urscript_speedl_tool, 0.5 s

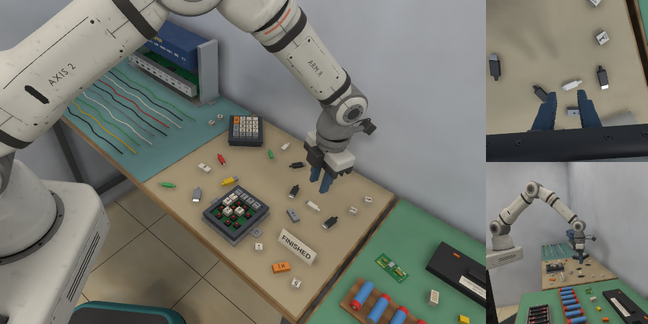R 202 581 541, 0 100 0, 45 0 -89, 28. Base. Camera 1479, 3 69 72, 100 -4 0

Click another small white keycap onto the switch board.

speedl(in_tool([0.203, 0.095, 0.041, 0.00, -0.01, -1.31]), a=5)
rq_move(190)
set_base([0.000, 0.000, 0.000])
